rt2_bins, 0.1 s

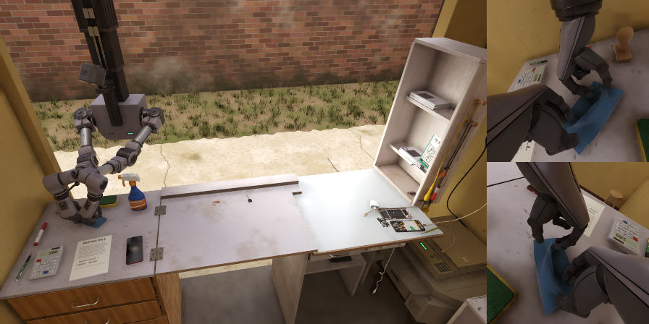R 642 -61 42, -44 7 -90, 87 30 -40, 26, tips 15 26 124, 22 68 125, 5 67 125, -11 40 66, -27 37 60. L 678 29 55, -23 12 -97, -67 70 24, 25, tips 15 -27 125, 22 -67 126, 5 -67 125, -11 -40 66, -27 -37 59. Base. Camera 1702 721 1086, -82 3 -57, 3 100 0

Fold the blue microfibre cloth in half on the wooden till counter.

0 128 127 128 128 128 128 185 128 128 128 128 128 128 128 128 128 128 128 128 128 128 128 128 128 125 128 128 127 187 128 128 128 128 128 128 128 128 128 128 128 128 128 128 128 128 128 128
